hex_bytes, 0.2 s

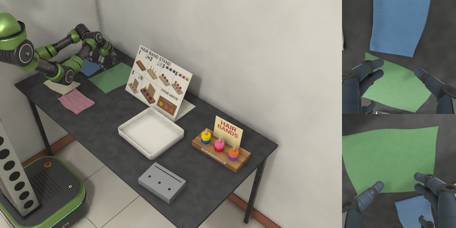R -400 1331 1859, 0 100 -1, -73 -1 -68, 56, tips 0 -37 146, 12 36 147, -12 36 147. L -494 1332 1941, 0 100 -2, 50 2 86, 56, tips 0 37 145, 12 -36 146, -12 -36 147. Base. Camera 2214, 0 69 73, 100 0 0

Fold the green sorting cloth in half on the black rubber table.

81E7E68127F97FC8008DA8008008008008008008008008007DC81080E8068068008E78008008008008008008008008008028007FD
